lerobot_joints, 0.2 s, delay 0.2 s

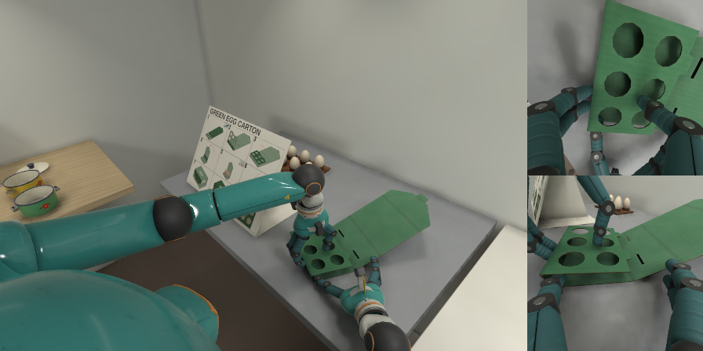R joints 11 25 -9 111 38 -31 68, 529 -177 22, 84 44 -31, 50 -86 13, 126, tips 0 -75 145, 12 74 147, -12 74 147. L joints 83 4 -46 52 -130 92 12, 549 -88 37, 8 -6 -100, 74 -67 10, 60, tips 0 38 145, 12 -37 146, -12 -41 146. Torso joints 461. Base. Camera -14 -229 644, 76 36 -54, 40 -92 -6
{"right_j1.pos": 11.3, "right_j2.pos": 24.6, "right_j3.pos": -9.1, "right_j4.pos": 110.6, "right_j5.pos": 37.6, "right_j6.pos": -31.3, "right_j7.pos": 67.7, "right_grip.pos": 100, "right_thumb_x.pos": 0.0, "right_thumb_y.pos": -74.9, "right_thumb_z.pos": 145.1, "right_index_x.pos": 11.5, "right_index_y.pos": 73.7, "right_index_z.pos": 146.7, "right_middle_x.pos": -11.5, "right_middle_y.pos": 73.7, "right_middle_z.pos": 146.7, "left_j1.pos": 82.9, "left_j2.pos": 4.0, "left_j3.pos": -46.0, "left_j4.pos": 51.9, "left_j5.pos": -130.0, "left_j6.pos": 91.8, "left_j7.pos": 11.7, "left_grip.pos": 47, "left_thumb_x.pos": 0.0, "left_thumb_y.pos": 37.6, "left_thumb_z.pos": 145.0, "left_index_x.pos": 11.5, "left_index_y.pos": -37.4, "left_index_z.pos": 146.3, "left_middle_x.pos": -11.5, "left_middle_y.pos": -40.7, "left_middle_z.pos": 146.5, "t1.pos": 460.9, "forward.pos": 0.0, "left.pos": 0.0, "turn_left.pos": 0.0}

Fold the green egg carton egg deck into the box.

{"right_j1.pos": 11.3, "right_j2.pos": 24.6, "right_j3.pos": -9.2, "right_j4.pos": 110.6, "right_j5.pos": 37.6, "right_j6.pos": -31.3, "right_j7.pos": 67.6, "right_grip.pos": 100, "right_thumb_x.pos": 0.0, "right_thumb_y.pos": -76.8, "right_thumb_z.pos": 145.0, "right_index_x.pos": 11.5, "right_index_y.pos": 73.6, "right_index_z.pos": 146.8, "right_middle_x.pos": -11.5, "right_middle_y.pos": 73.6, "right_middle_z.pos": 146.8, "left_j1.pos": 83.0, "left_j2.pos": 3.9, "left_j3.pos": -46.0, "left_j4.pos": 51.8, "left_j5.pos": -129.9, "left_j6.pos": 91.8, "left_j7.pos": 11.6, "left_grip.pos": 26, "left_thumb_x.pos": 0.0, "left_thumb_y.pos": 23.8, "left_thumb_z.pos": 143.6, "left_index_x.pos": 11.5, "left_index_y.pos": -23.7, "left_index_z.pos": 145.0, "left_middle_x.pos": -11.5, "left_middle_y.pos": -25.4, "left_middle_z.pos": 145.4, "t1.pos": 460.9, "forward.pos": 0.0, "left.pos": 0.0, "turn_left.pos": 0.0}
